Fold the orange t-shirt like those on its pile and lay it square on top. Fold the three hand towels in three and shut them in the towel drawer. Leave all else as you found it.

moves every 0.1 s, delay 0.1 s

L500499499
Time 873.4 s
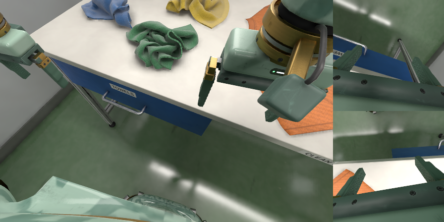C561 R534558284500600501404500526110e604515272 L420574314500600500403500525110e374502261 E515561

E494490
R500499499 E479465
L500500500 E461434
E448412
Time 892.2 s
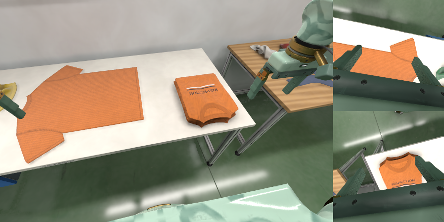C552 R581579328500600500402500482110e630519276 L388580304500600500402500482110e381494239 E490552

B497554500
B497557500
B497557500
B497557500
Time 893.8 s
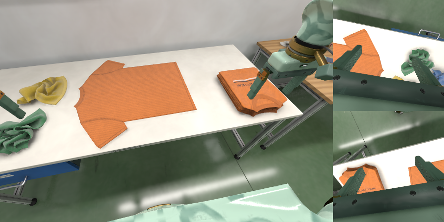C552 R581579328500600500402500482110e630519276 L388580304500600500402500482110e381494239 E490552

hold
hold
R499501504500504500460
R495502507500508500460
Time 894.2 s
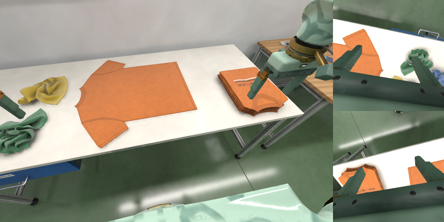C552 R580579329500600500401500484089e630518276 L388580304500600500402500482110e381494239 E490552

R492503509500510500460e494501512
R492503511500511500475e495505513
R492504512500513500500e494505514
R491504513500514500500e493503514
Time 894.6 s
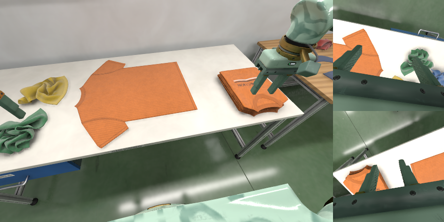C552 R577581334500600500400500501045e627519282 L388580304500600500402500482110e381494239 E490552

R490505514501515500500e492504515
R490504515501515500500e491503515
R490505516500516501500e491505515
R489505517500517501500
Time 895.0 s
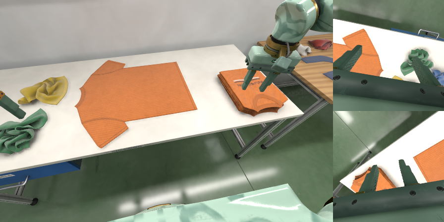C552 R573583340500600500403500524045e623520289 L388580304500600500402500482110e381494239 E490552

R488505517500518500500
R488505517501518500500
R488506517501518500500
R488506518501519500500
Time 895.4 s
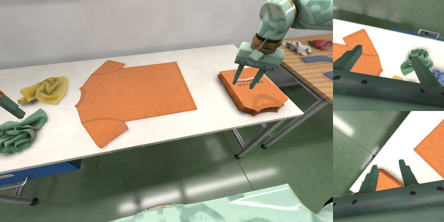C552 R568585348500600500413500549045e617520296 L388580304500600500402500482110e381494239 E490552

R488506518500519500500
R488505518500519500500
R488505518501518500500
R488505517501518500500
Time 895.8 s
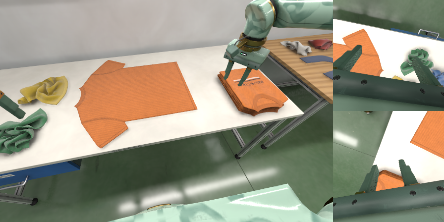C552 R563588355501600500430501571045e610521303 L388580304500600500402500482110e381494239 E490552

R489505516500518501500
R489505517500518501500
R490505517501516500500
R490505516501516500500
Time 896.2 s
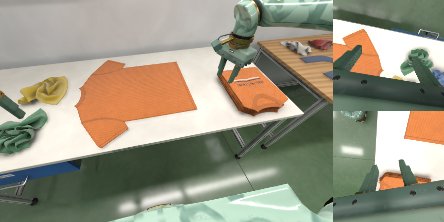C552 R558590363500600499450500587045e603523308 L388580304500600500402500482110e381494239 E490552

R490505514501515500500
R491505513500514500500
R491503513500513500500
R492503511500512500500
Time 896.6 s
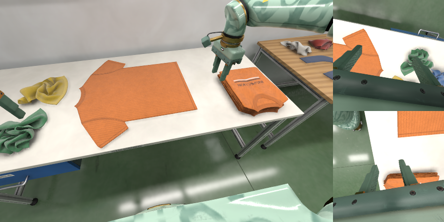C552 R554592369500600499470501595045e597525312 L388580304500600500402500482110e381494239 E490552

R493503510501511500500
R495503508501509500500
R497501505
hold
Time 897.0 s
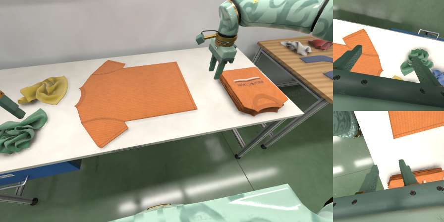C552 R552593372500600500482500598045e593526314 L388580304500600500402500482110e381494239 E490552

hold
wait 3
L499499499
L495498497501500500500
L491496495502499499500
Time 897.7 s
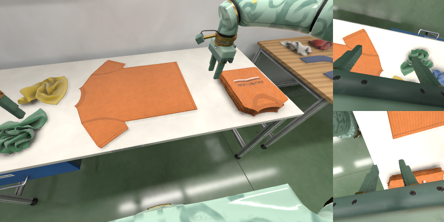C552 R552593372500600500482500598045e593526314 L387579304500600500402500482110e381495238 E490552

L486495493503499499500
L483495491503500499500
L480495489504500499500
L479496487504500498500e491510474
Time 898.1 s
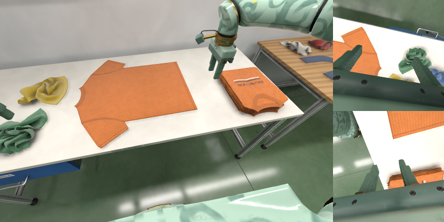C552 R552593372500600500482500598045e593526314 L381578301501600504402502481110e377498229 E490552

L479499485505500497500e490514472
L481502485505502496500
L485506486506503495500
L490510489506505494500e487533474
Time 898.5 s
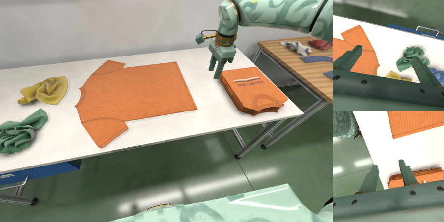C552 R552593372500600500482500598045e593526314 L373578295507599512402509483110e372506217 E490552

L496514493507508493500e487539478
L502518498507510493500e488543485
L510520504507513493500e489546493
L518522507506516494500e491545501
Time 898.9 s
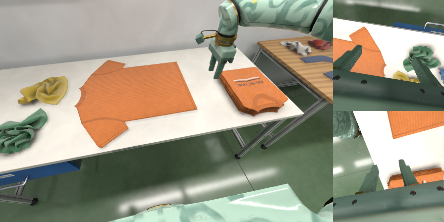C552 R552593372500600500482500598045e593526314 L372585293519596521402521497110e367524210 E490552

L524525507503519495500e493542509
L529525509502522496500e495539517
L533523513502525498500e497539524
L536519517502527500500e499533532
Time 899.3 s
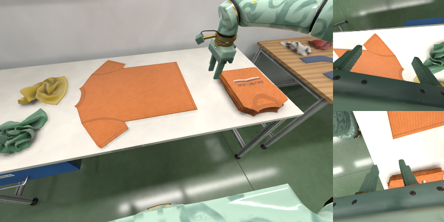C552 R552594372500600500482500598045e593526314 L383595297533593517408527527110e365542216 E490552

L537512520503528502500e501522536
L538507521503529505500e503516540
L536503521503529507500e505509541
L531499520503528508500e507503541
